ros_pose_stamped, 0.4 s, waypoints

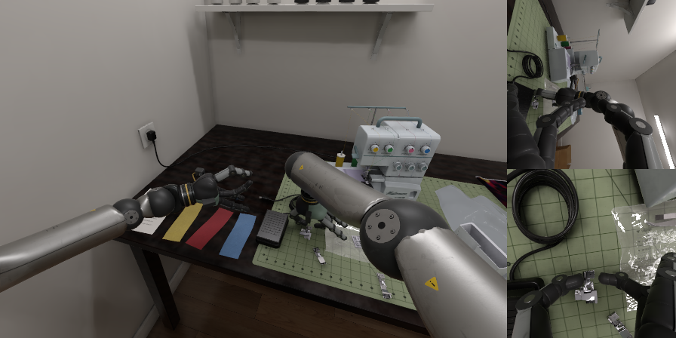R 721 19 11, 22 -9 -97, -6 -100 8, 19, tips 0 -20 129, 23 101 131, 0 17 131, -23 102 129. L 649 214 204, 61 -79 6, -17 -5 98, 18, tips 0 19 145, 23 -102 129, 0 -17 147, -23 -103 129. Camera 140 30 594, 80 26 -55, 31 -95 0
right_pose: {position: {x: 0.7206, y: 0.0191, z: 0.0114}, orientation: {x: 0.993, y: -0.025, z: 0.112, w: 0.043}}
right_gripper: {position: 0.0192}
right_thumb: {thumb_x: 0.0000, thumb_y: -0.0197, thumb_z: 0.1288}
right_index: {index_x: 0.0230, index_y: 0.1006, index_z: 0.1310}
right_middle: {middle_x: 0.0000, middle_y: 0.0172, middle_z: 0.1306}
right_ring: {ring_x: -0.0230, ring_y: 0.1024, ring_z: 0.1292}
left_pose: {position: {x: 0.6488, y: 0.2136, z: 0.2036}, orientation: {x: 0.664, y: 0.166, z: 0.289, w: 0.669}}
left_gripper: {position: 0.0176}
left_thumb: {thumb_x: 0.0000, thumb_y: 0.0186, thumb_z: 0.1448}
left_index: {index_x: 0.0230, index_y: -0.1021, index_z: 0.1291}
left_middle: {middle_x: 0.0000, middle_y: -0.0166, middle_z: 0.1467}
left_ring: {ring_x: -0.0230, ring_y: -0.1025, ring_z: 0.1292}

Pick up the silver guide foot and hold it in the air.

right_pose: {position: {x: 0.7204, y: 0.0200, z: 0.0072}, orientation: {x: 0.993, y: -0.024, z: 0.112, w: 0.042}}
right_gripper: {position: 0.0191}
right_index: {index_x: 0.0230, index_y: 0.1036, index_z: 0.1282}
right_middle: {middle_x: 0.0000, middle_y: 0.0174, middle_z: 0.1306}
right_ring: {ring_x: -0.0230, ring_y: 0.1023, ring_z: 0.1293}
left_pose: {position: {x: 0.6487, y: 0.2139, z: 0.2035}, orientation: {x: 0.663, y: 0.166, z: 0.289, w: 0.671}}
left_gripper: {position: 0.0179}
left_thumb: {thumb_x: 0.0000, thumb_y: 0.0185, thumb_z: 0.1449}
left_index: {index_x: 0.0230, index_y: -0.1022, index_z: 0.1291}
left_middle: {middle_x: 0.0000, middle_y: -0.0175, middle_z: 0.1470}
left_ring: {ring_x: -0.0230, ring_y: -0.1028, ring_z: 0.1296}
